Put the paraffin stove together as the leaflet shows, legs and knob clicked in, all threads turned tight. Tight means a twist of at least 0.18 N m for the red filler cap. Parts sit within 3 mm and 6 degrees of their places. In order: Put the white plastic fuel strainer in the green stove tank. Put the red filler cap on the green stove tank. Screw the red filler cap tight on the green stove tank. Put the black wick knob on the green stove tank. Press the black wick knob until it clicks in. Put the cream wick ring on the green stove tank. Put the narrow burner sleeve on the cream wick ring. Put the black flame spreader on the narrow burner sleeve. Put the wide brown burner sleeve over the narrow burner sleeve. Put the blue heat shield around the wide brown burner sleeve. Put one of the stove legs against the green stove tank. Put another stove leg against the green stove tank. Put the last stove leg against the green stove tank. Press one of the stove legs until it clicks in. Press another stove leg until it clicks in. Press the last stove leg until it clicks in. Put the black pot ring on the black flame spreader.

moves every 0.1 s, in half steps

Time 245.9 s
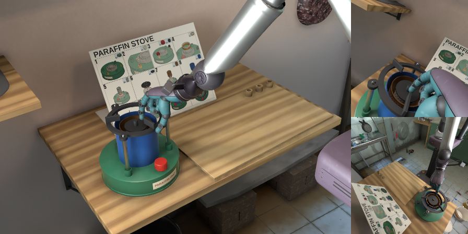C534 R475667490468594492432482571034t514515624i515583625m506544567r490541559l479540554e560551459

Rm500500506l500499505
Ri500498500m500500504r500499504l500501503
Rt501500500l500501503
R504498499m500500501r500500502
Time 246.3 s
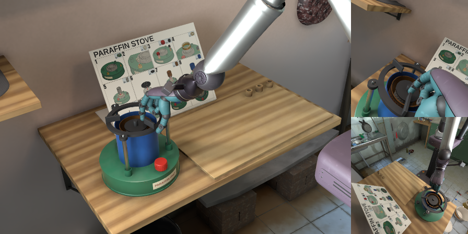C534 R475667490468594492432482571033t515514624i515580625m506543574r490540565l478539559e560551459

R504496499r500500502
R504478499
R505454497t500494500i500506500
R520428492495504503500t500482500i500518500
